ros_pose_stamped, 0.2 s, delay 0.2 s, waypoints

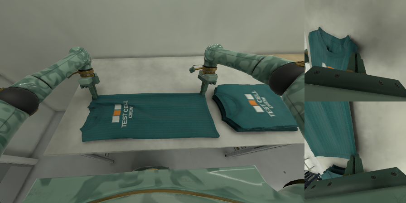R 520 -324 42, -38 0 -92, 92 0 -38, 4. L 530 309 41, -37 0 -93, 93 0 -37, 4. Base. Head -3 54. Camera 143 -4 504, 58 -3 -81, -5 -100 0
right_pose: {position: {x: 0.5201, y: -0.3240, z: 0.0416}, orientation: {x: -0.693, y: -0.694, z: 0.139, w: 0.137}}
right_gripper: {position: 0.0036}
left_pose: {position: {x: 0.5297, y: 0.3092, z: 0.0406}, orientation: {x: -0.692, y: -0.696, z: 0.134, w: 0.134}}
left_gripper: {position: 0.0036}
base: {forward: 0.0000, left: 0.0000, turn_left: 0.000}
head: {pan: -0.051, tilt: 0.951}

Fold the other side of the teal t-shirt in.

right_pose: {position: {x: 0.5360, y: -0.3248, z: 0.0296}, orientation: {x: -0.693, y: -0.694, z: 0.138, w: 0.134}}
right_gripper: {position: 0.0024}
left_pose: {position: {x: 0.5457, y: 0.3084, z: 0.0266}, orientation: {x: -0.693, y: -0.697, z: 0.130, w: 0.132}}
left_gripper: {position: 0.0017}
